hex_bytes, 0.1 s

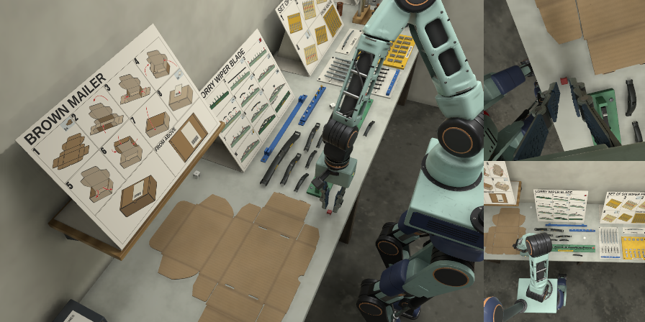R 192 1033 777, 0 100 0, -89 0 46, 21. Base. Camera 1926, -5 73 68, 100 7 0

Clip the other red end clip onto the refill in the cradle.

7FA80282E80B7FD81FD91800800800
